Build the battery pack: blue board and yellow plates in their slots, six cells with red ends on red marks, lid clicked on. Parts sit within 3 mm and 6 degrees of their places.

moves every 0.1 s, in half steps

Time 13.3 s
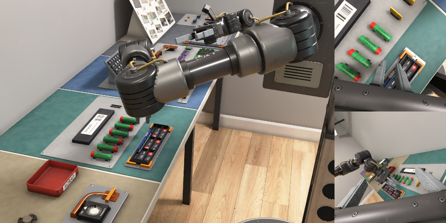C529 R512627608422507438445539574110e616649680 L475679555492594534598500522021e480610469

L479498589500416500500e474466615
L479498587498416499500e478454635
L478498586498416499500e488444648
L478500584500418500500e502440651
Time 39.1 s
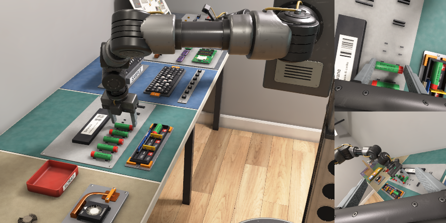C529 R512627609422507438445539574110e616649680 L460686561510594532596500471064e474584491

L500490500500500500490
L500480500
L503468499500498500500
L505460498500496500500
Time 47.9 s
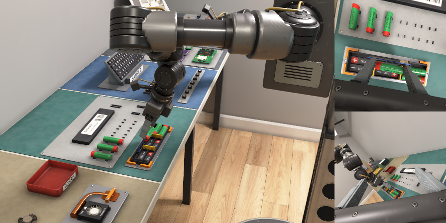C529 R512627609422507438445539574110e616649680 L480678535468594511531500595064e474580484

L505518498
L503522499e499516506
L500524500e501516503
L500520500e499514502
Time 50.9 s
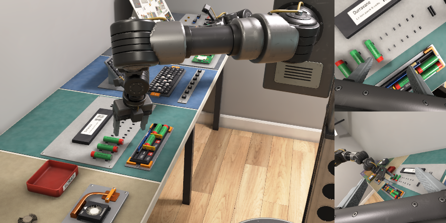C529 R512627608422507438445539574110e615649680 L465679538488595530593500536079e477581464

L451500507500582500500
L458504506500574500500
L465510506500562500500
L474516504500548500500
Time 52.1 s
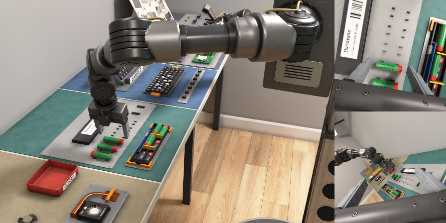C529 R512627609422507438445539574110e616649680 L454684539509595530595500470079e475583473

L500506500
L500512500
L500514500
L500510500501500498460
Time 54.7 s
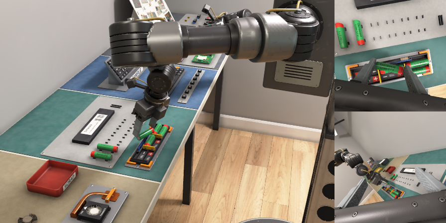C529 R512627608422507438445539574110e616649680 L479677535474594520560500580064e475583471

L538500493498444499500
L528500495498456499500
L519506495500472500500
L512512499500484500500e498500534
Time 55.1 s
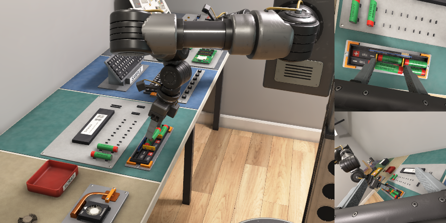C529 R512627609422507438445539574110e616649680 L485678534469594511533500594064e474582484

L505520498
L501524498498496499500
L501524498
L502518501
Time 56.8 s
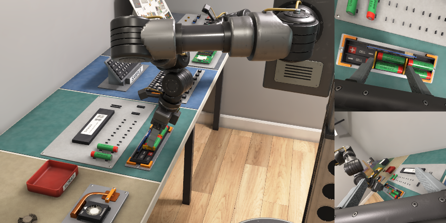C529 R512627609422507438445539574110e616649680 L486684534469594510529500596074e474586487

L498484499500502500500
L496478498500506500500
L488478497500518500505
L474484495500532500500
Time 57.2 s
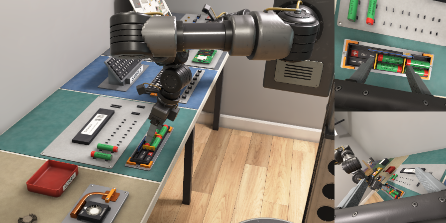C529 R512627609422507438445539574110e616649680 L484680533470595512537500593074e474583484

L459492493500550500500
L448498490500566500500
L439500489500576500500e524506390
L437498490500582500500e523498412
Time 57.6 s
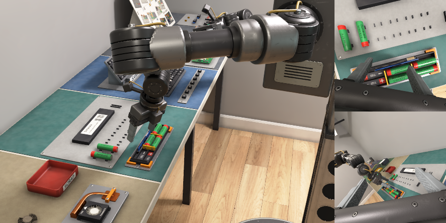C529 R512627608422507438445539574110e616649680 L474679531478595523574500568079e477585464

L436498492500584500500e518496438
L434498491500586500500e512492462
L434500491500584500500e503492488
L435500489502582501500e497486512
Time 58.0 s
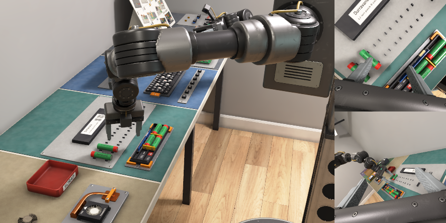C529 R512627609422507438445539574110e616649680 L462679530493595531597500523079e480583456

L442502492502576501500e491492526
L451508492499564502500e489496539
L465514496499548502500e488500538
L477522497500532500500
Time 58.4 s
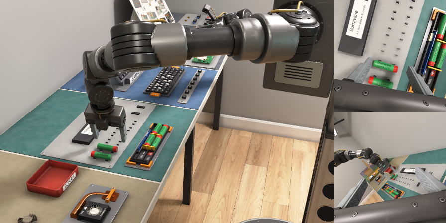C529 R512627609422507438445539574110e616649680 L452681528508595531597500476079e477582462

L486518498500518500500
L496514498500508500500
L500508500
hold
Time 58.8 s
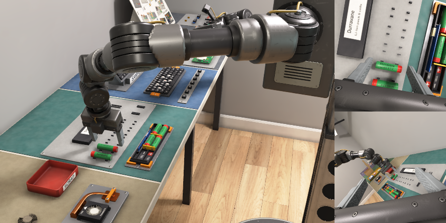C529 R512627608422507438445539574110e615649680 L450684528510595531595500470079e477584465

L500500500
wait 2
L498506499
L498512499
L500512500
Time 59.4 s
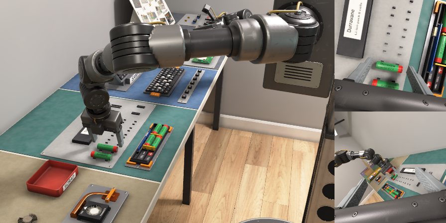C529 R512627608422507438445539574110e615649680 L450685528509595531596500470079e477584465

L500508500500500500460
L500504500500500500460
L501502498500500500460
L502500501500500500460
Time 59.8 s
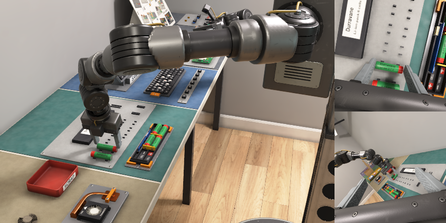C529 R512627609422507438445539574110e615649680 L450686528509595531596500470064e477585466

L502498501500500500490
L500492500500500500490
L500480500500500500490
L503468499
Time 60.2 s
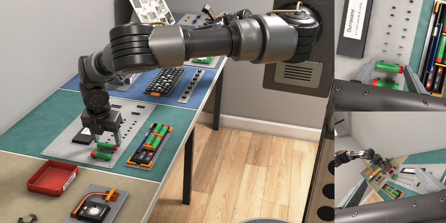C529 R512627608422507438445539574110e615649680 L450684528510595531596500470064e477584465

L504460500500496500500
L509464495500484500500
L518476493500472500500
L530488487500456500500
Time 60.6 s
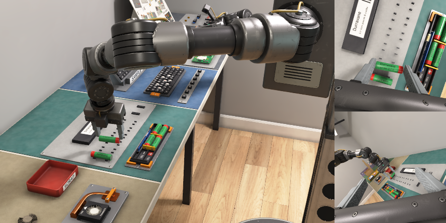C529 R512627609422507438445539574110e615649680 L452678528506595532598500480064e478581460

L540496483500442500500
L548500480500430500500
L553500479500424500500
L554500480501420498500e513504471
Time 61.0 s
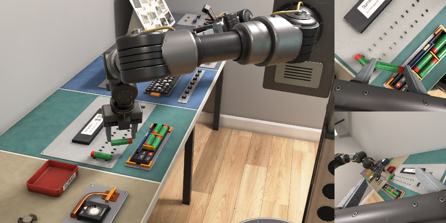C529 R512627608422507438445539574110e615649680 L462677523489595530595501532064e482583450

L553500479501420498500
L553500479500422500500
L553500479500422500500
L549500482500426500500
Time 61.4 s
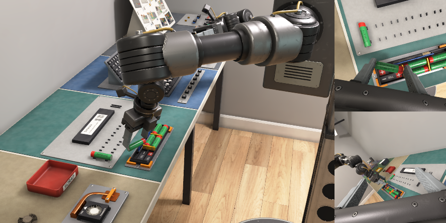C529 R512627608422507438445539574110e616649680 L473677519475595521565500576064e482583449

L545500482501432498500
L534500487501444498500e477488553
Re500498500 L526502490498458499500
L518506493498472499500
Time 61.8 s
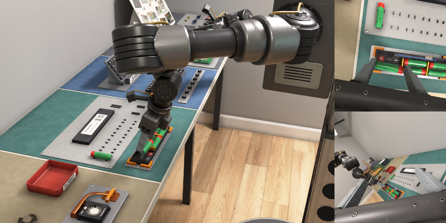C529 R512627609422507438445539574110e615649680 L479678516470595511535500594064e479582458

L511510496500482500500
L506520496
L502524496
L501524498
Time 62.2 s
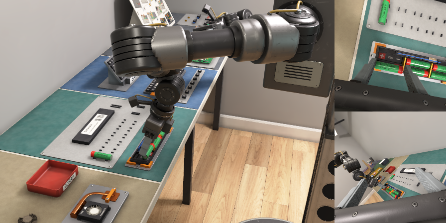C529 R512627608422507438445539574110e616649680 L480682516469595510530500596064e478584461

L498518499
L500512500
hold
L501502498
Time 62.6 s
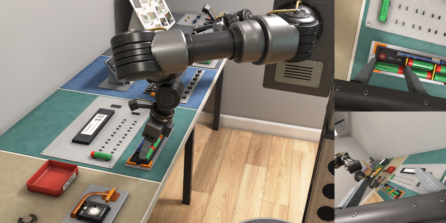C529 R512627608422507438445539574110e616649680 L480684516469595510530500595064e478587461

L500502500
L500502500
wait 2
L500500500500500500510
hold
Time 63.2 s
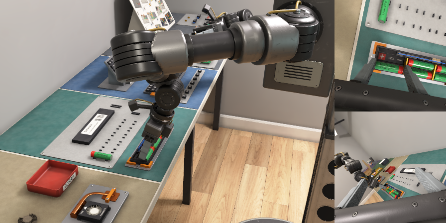C529 R512627609422507438445539574110e616649680 L480684516469595510530500595064e478587461

hold
hold
L500496500
L501490498
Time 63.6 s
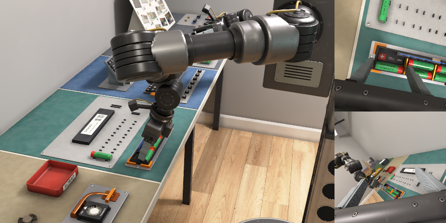C529 R512627609422507438445539574110e616649680 L480684516469595510530500595074e478587461

L500482500
L497478501500504500500
L488478501500516500505
L476484500500534500500
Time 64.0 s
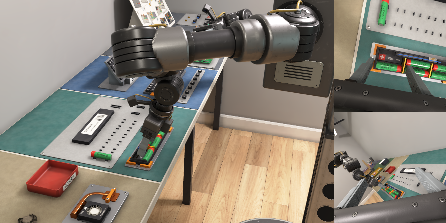C529 R512627609422507438445539574110e616649680 L480680516470595511534500594078e479584459

L461492500500552500500
L450498500500568500500
L443500501500578500500e528500440
L439500504500582500500
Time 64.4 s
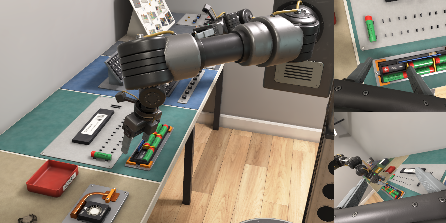C529 R512627608422507438445539574110e616649680 L472679516476595521564500576079e484585446

L437498505502586501500
L437498503502586501500
L438498501501584503500
L442498503501582503500
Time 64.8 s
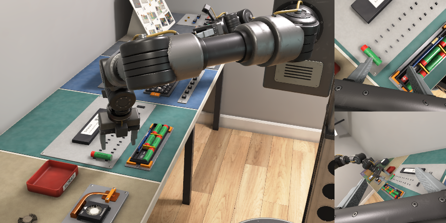C529 R512627608422507438445539574110e616649680 L458679517493595531598500522079e484584445

L448504504500574500500e473486552
L455510504500564500500
L466516503500546500500
L478520499499530502500
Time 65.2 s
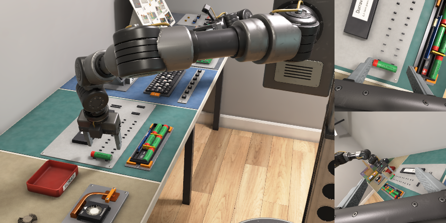C529 R512627609422507438445539574110e616649680 L449681517507595532598500478079e480582455

L490520498499516502500
L496514498
L500506500500502500500
hold
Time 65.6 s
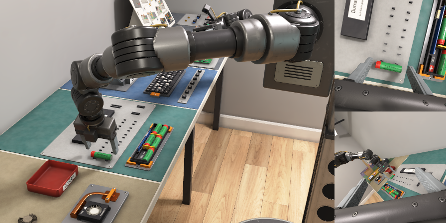C529 R512627608422507438445539574110e616649680 L447684517509595531596500471079e479584458

hold
hold
L498506499
L498512499
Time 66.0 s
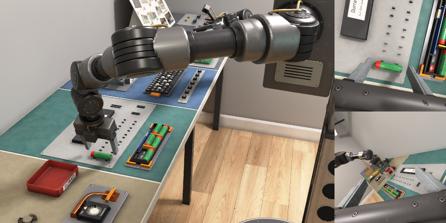C529 R512627608422507438445539574110e616649680 L447685517509595531596500471079e479584458

L500512500
L500508500500500500460
L500504500500500500460
L500502500500500500460
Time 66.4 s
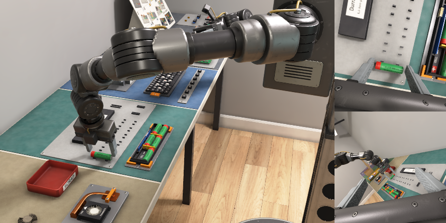C529 R512627608422507438445539574110e616649680 L447686517509595531596500471065e478585459

L500500500500500500460
L500500500500500500490
L500500500500500500490
L500500500500500500490
L500492500
L501482498
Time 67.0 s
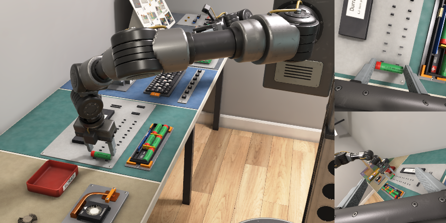C529 R512627608422507438445539574110e616649680 L447685517509595531596500471064e478585459

L501466498500498500500
L504460500500496500500
L510464502500486500500
L519476502500472500500
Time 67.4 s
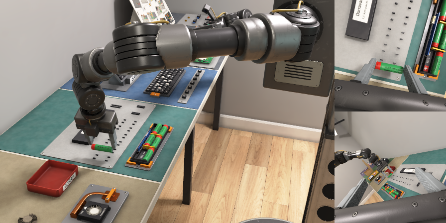C529 R512627609422507438445539574110e616649680 L448678517507595531597500477064e480581456

L528488501500454500500
L537496501502440501500
L546500500503430499500
Re499500502 L548498501503424499500e518508464
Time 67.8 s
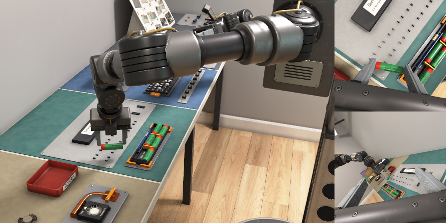C529 R512627608422507438445539574110e616649680 L456678517494594532598500519064e484583447

L549498502501422498500
L549500502498422499500
L551500503498422499500
L549500502500422500500
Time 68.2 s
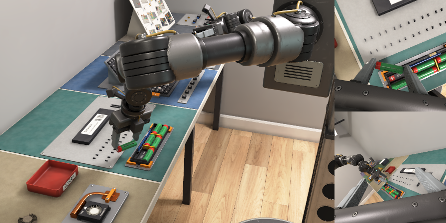C529 R512627609422507438445539574110e616649680 L464678517480595525579500561064e484584445

L546500500500426500500e476494546
L541500501500432500500
L532500501500444500500
L525502502500456500500
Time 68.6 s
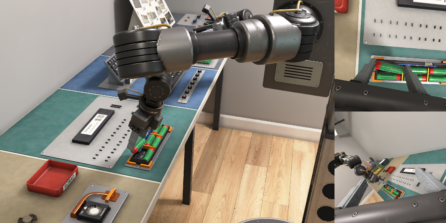C529 R512627609422507438445539574110e616649680 L473678518470594513540500592064e480583455

L517506501501472498500
L512512499501484498500
L505518498500492500500
L501524498
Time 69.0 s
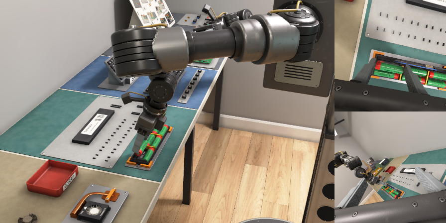C529 R512627608422507438445539574110e616649680 L475680518469594510529500596064e478584460

L501524498
L501520498
L498512499
hold
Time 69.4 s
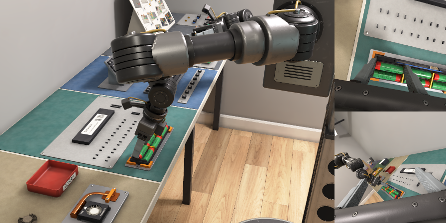C529 R512627608422507438445539574110e616649680 L475684517469594510530500596064e478588460

L500502500
hold
hold
hold
L500500500500500500510
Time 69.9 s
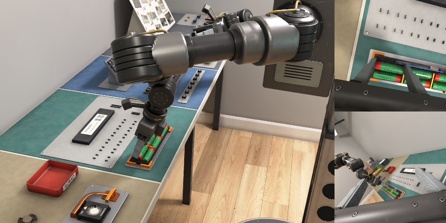C529 R512627608422507438445539574110e616649680 L475684517469594510530500596064e478588460

hold
hold
hold
L500496500
L501490498
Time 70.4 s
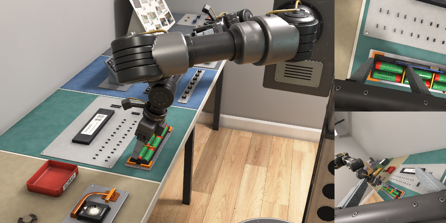C529 R512627609422507438445539574110e616649680 L475684517469594510530500596074e478588460

L499484502
L496478505500504500500
L484478517500516500504
L470484533500534500500
